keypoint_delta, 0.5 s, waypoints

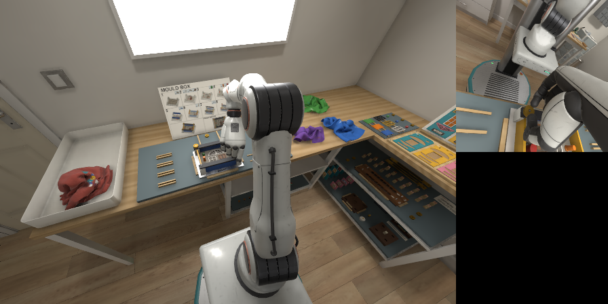R 46 583 510, 0 100 0, -3 0 -100, 6, tips 20 47 154, 25 84 156, 9 64 89, -15 61 79, -32 59 72. Base. Camera 669, 0 74 68, 100 0 0

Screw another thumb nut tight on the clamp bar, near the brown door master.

R502503501501499503500499494t500497500i500503500m500500501r501500500l501500501 B500500500
